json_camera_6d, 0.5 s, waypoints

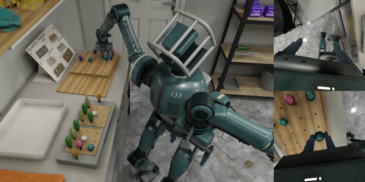R -224 -245 1514, 2 63 77, 99 11 -12, 34. L 170 198 701, -2 75 66, -70 -48 53, 110. Base. Camera 960, 2 -75 -66
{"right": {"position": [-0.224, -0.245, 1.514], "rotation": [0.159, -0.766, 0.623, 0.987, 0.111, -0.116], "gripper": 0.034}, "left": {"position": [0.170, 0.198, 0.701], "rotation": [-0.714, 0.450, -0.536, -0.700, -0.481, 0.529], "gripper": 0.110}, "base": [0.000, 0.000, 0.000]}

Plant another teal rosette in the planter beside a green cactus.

{"right": {"position": [-0.227, -0.252, 1.483], "rotation": [0.074, -0.771, 0.633, 0.997, 0.057, -0.048], "gripper": 0.000}, "left": {"position": [0.170, 0.198, 0.701], "rotation": [-0.714, 0.451, -0.536, -0.700, -0.481, 0.528], "gripper": 0.110}, "base": [0.000, 0.000, 0.000]}
